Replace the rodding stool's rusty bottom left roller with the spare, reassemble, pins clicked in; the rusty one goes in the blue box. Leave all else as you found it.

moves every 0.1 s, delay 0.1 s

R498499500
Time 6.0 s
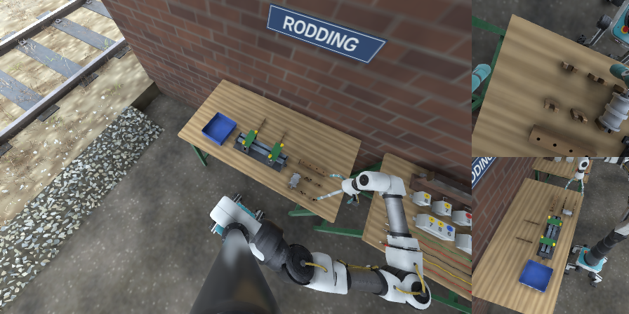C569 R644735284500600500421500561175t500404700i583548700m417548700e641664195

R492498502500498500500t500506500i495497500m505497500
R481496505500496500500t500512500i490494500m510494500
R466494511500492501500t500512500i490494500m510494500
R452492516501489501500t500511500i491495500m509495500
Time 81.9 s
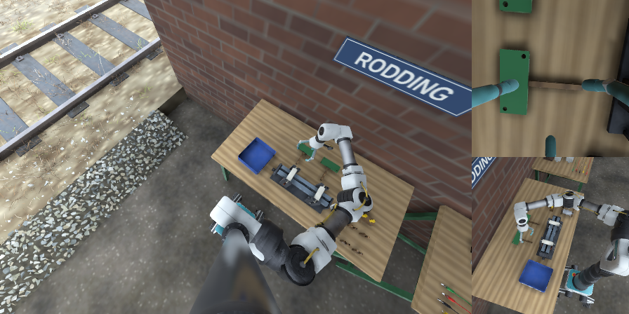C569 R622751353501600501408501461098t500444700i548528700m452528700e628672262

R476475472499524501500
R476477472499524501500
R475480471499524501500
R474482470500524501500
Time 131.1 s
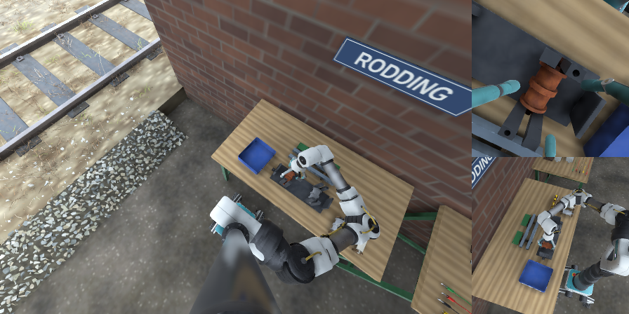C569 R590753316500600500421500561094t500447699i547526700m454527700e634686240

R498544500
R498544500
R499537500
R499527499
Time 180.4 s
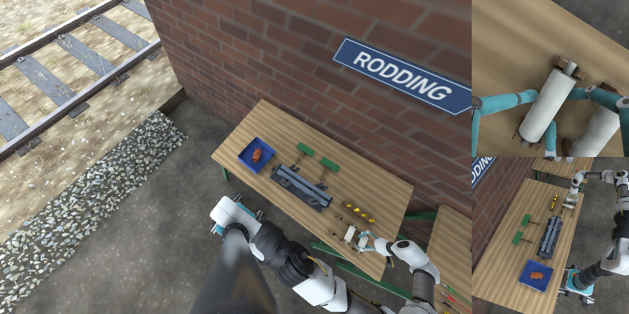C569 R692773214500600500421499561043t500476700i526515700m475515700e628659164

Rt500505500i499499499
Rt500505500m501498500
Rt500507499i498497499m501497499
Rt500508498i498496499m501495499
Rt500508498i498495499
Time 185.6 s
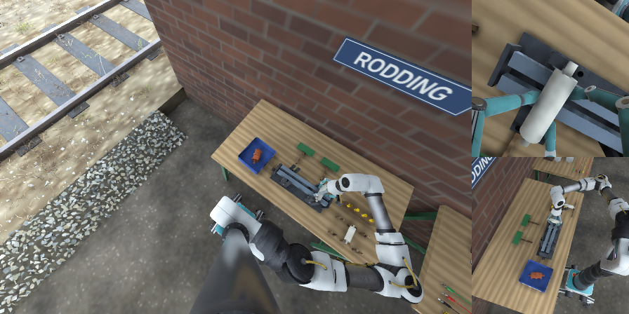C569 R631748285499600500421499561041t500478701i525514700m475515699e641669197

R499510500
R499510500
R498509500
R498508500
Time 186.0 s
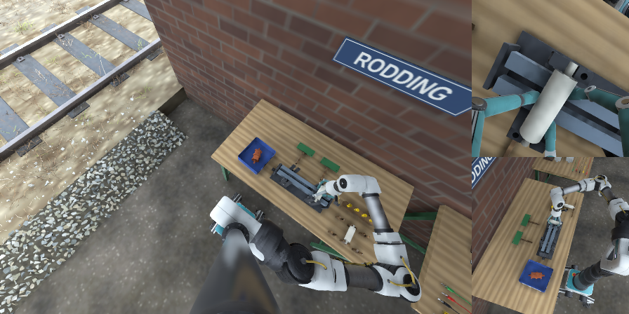C569 R631751285499600500421499561041t500478701i525514700m475515699e640670197

R498507500
hold
R499502500t500506498i500500499
Rt500508498i501500500m500497500
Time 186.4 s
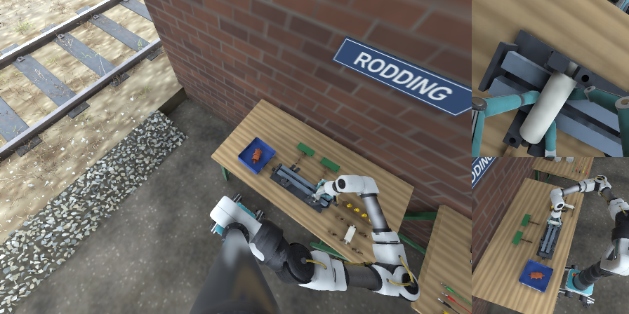C569 R631753285499600500421499561039t500478700i524515700m476514699e641671197

Rm499497500
Rt500508498
Rt500508498m498497500
R498500500499500500500
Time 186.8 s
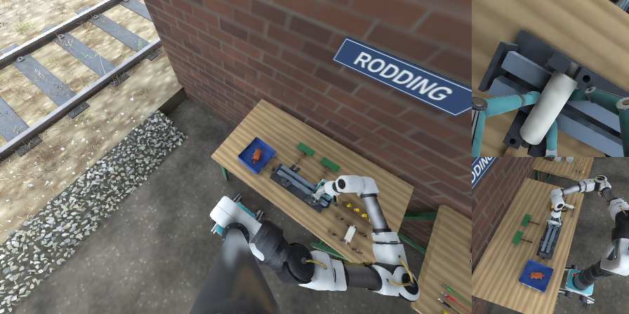C569 R631753285499600501421499561039t500479700i524516700m477515699e641671197

Rt500507498i501499500m498498500
Rt500502499i500499500m499499500
Rt500499500i501500500m499500500
Rt500498500i502500500m498500500
Rt500498500i503501500m497501500
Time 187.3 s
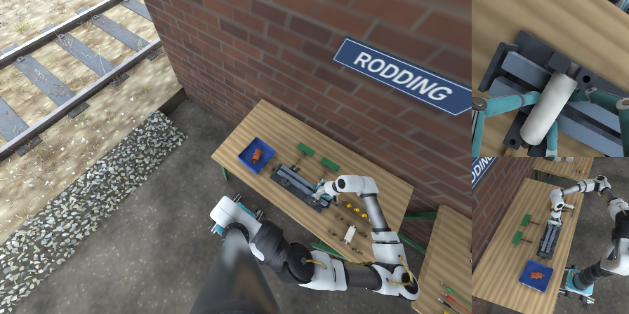C569 R631753285499600500421500561039t500478700i523516700m477516699e640671197

Rt500498500i504502500m497501500
Rt500495500i506503500m494502500
Rt500486499i511504500m489504500
Rt500488499i511503499m488504500
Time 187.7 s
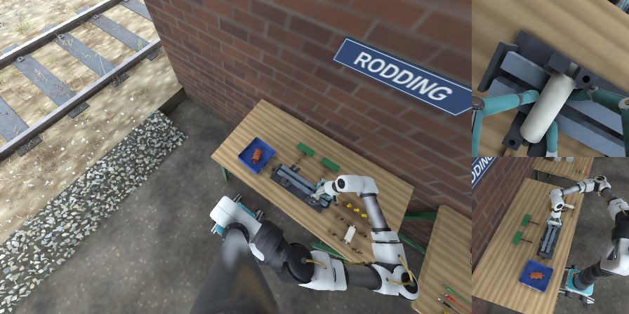C569 R631753285499600500421500561054t500471700i530520700m471519699e641671198

Rt500494499i509502499m489503500
Ri506500500m492501501
R498495500i504499500
R497489501i502498500
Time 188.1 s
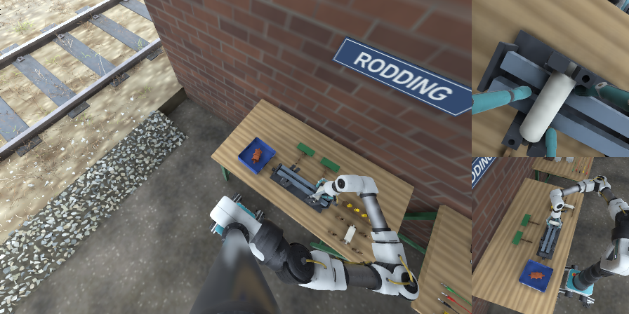C569 R631753285499600500421500561070t500464699i537523699m462523699e641671198

R497479501i501497500m499498500
R498469500i500497500m501497499
R501460497i499497500
R505457491i497498501m502497500
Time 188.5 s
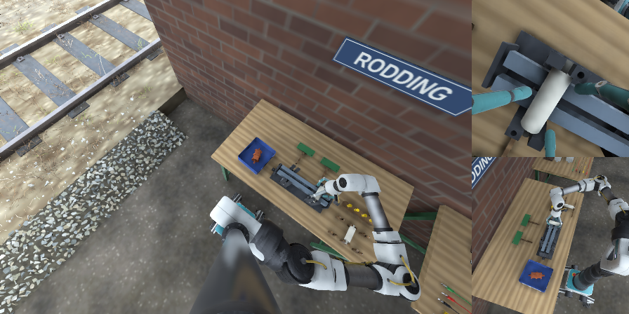C569 R631747285500600500421500561069t500464699i538520699m461521699e641668197

R516472477i495499500m505499500
R527493462i494499500m506499500
R535511451i495499500m506498500
R539519447m504498500
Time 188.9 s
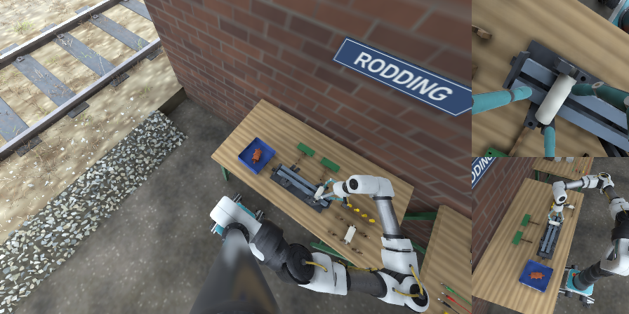C569 R639740275499600500421500561061t500464699i532518699m467519699e639664186

R540522446
R540523446500500499500
R540522446
R539522446
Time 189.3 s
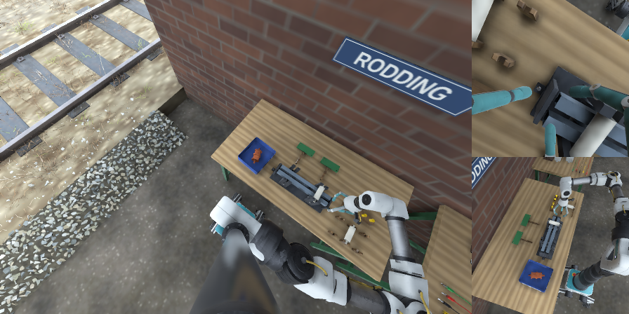C569 R651747260499600500421499561059t500464699i531518700m469518699e633660172

R539522446
R540523446
R540522447
R538521449
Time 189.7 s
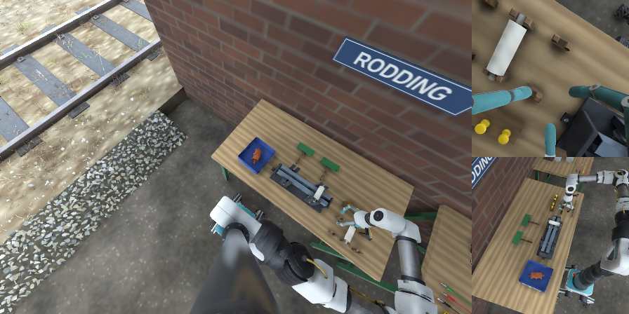C569 R664755242499600500421500561059t500464699i531518700m469518699e629656163

R531517456
R524513466
R514507480
R506503490
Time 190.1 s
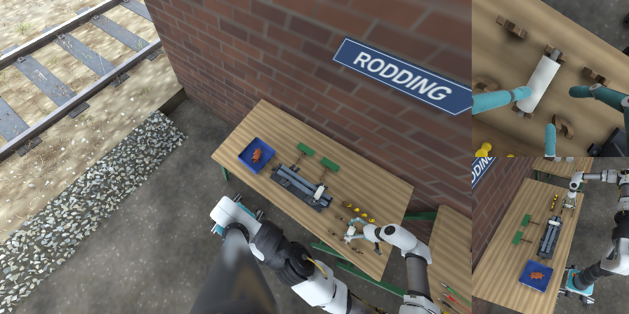C569 R675761228499600500421500561059t500464699i531518700m469518699e627655160

hold
hold
hold
hold
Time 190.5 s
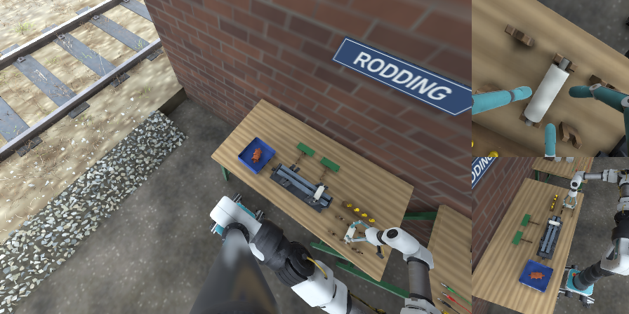C569 R676762227500600500421500561059t500464699i531518700m469518699e626655160

hold
hold
R498498501
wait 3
R499507500t500501500i498499500m501499500
R499515500t500505499i493496498m507496499
R499524499t500502500i498499500m502499500
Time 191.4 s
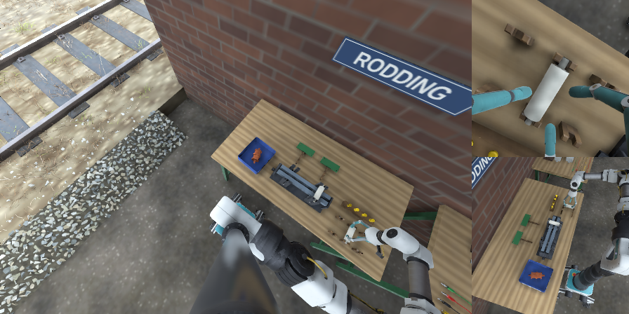C569 R676764227500600500421500561055t500466699i529517699m471517699e627655161

R499526499t500503500i496498500m504498500
R499523498t500499501i503501501m498502501
R501516499
R501508498m498501500
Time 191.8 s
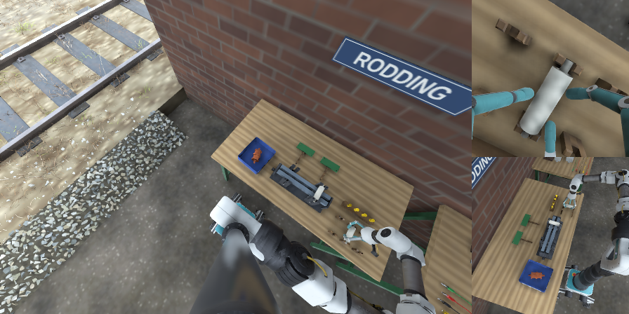C569 R676772227500600500421500561052t500467699i528516699m472516700e628658163

Ri501501500
hold
hold
Rt500504500i496498500m504498500
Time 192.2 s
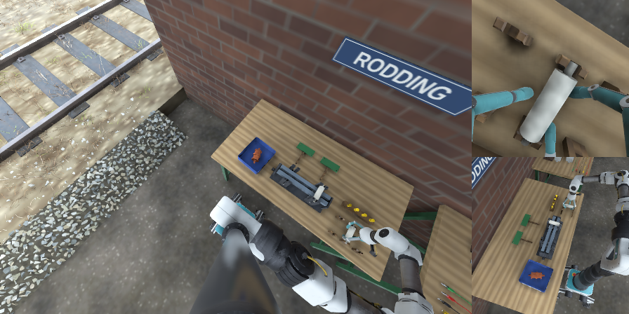C569 R677773226500600500421500561054t500467700i529517699m471517699e628658163

Rt500504501
Rt500504500m503498500
Rt500505500
Rt500505500i498498500m501498500
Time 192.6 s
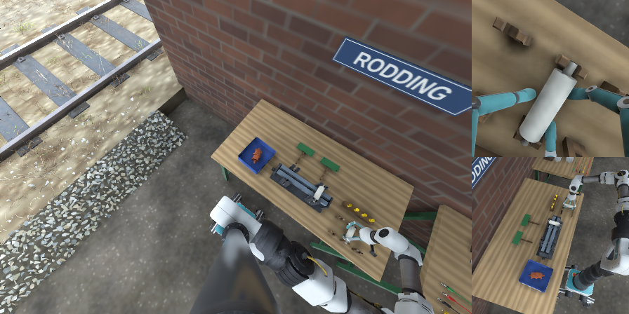C569 R677773226500600500421500561046t500472700i526515700m474515699e628658163

Rt500505500m502498500
Rt500505500i498497500m502497500
Rt500506499m502497500
Rt500506499m502497500
Rt500507499i499497499
Rt500508498m502497499
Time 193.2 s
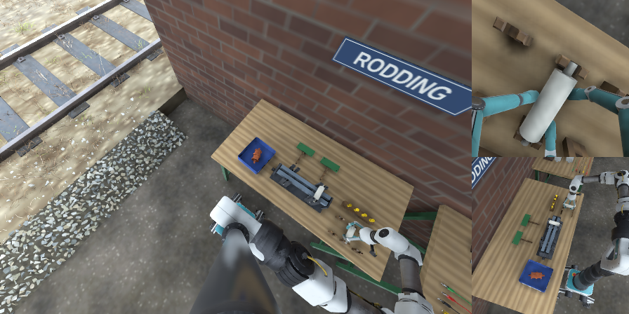C569 R677773226500600500421500561041t500477700i525515700m475515700e628658163

Rt500508498i500497499
hold
hold
R498489500
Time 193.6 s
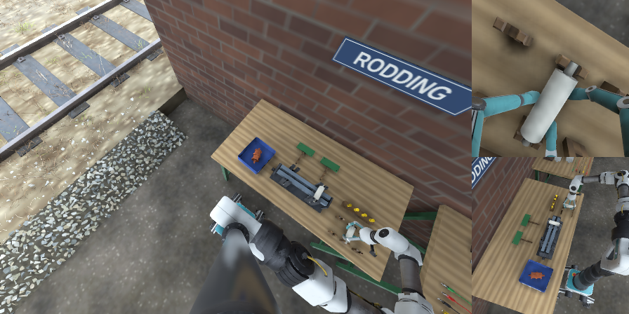C569 R677773226500600500421500561041t500478700i525515699m476515700e628658163

R498481500
R498472501
R496468503
R486467514
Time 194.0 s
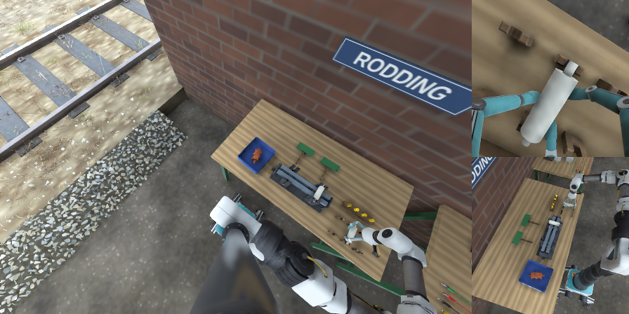C569 R676766226500600500421500561041t500478700i525515699m476515700e627656161

R474468526
R464470537
R458472542
R456473546
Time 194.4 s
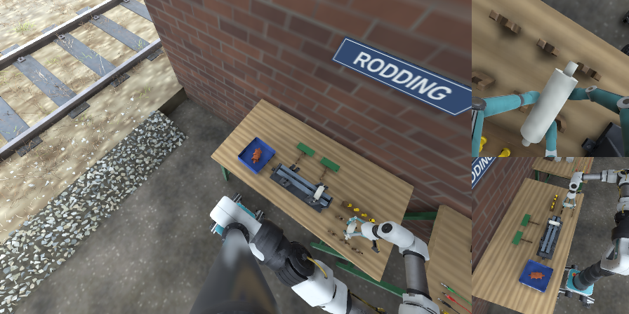C569 R667756237500600500421500561041t500478700i525515699m476515700e627655162

R454474546
R454474546
R454474546e513509522
R454476546e514509527
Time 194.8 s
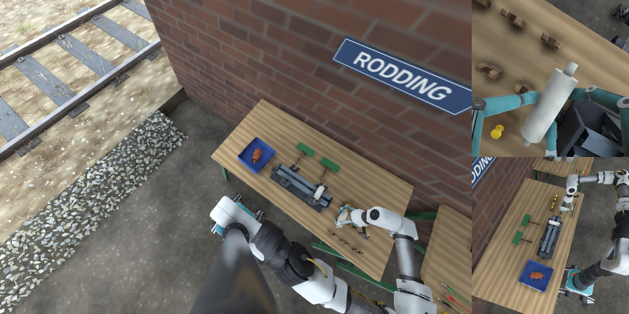C569 R652748252500600500421500561041t500478700i525515699m476515700e631658167

R454477547e515510532
R453480548e516510537
R453484548e515514540
R452489549e515514545
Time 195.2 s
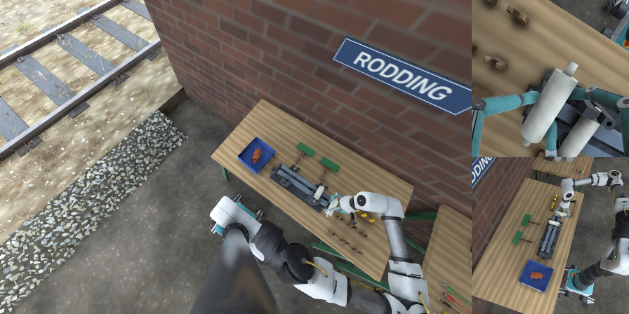C569 R635741270500600500421500561041t500478700i525515699m476515700e636662180

R451493549
R451496549
R452497549
R452498549
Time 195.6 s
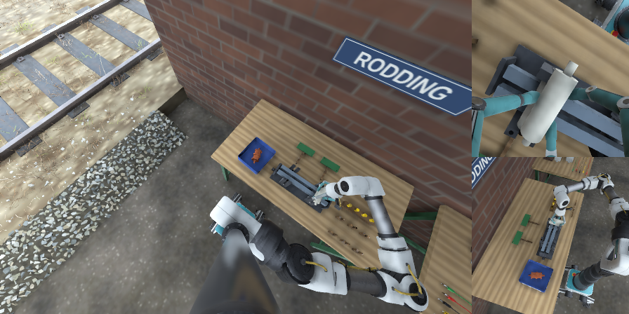C569 R622740284500600500421500561041t500478700i525515699m476515700e641667198

R451498549
R451498549
R451498549e496510562
R453499547
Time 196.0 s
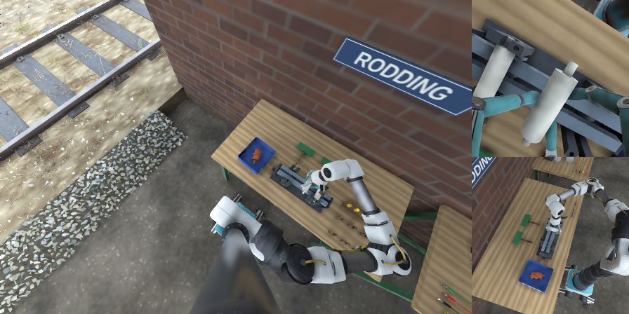C569 R606740300500600500421500561041t500478700i525515699m476515700e641673220

R455499545
R462500537501500500500
R471500528
R482500516
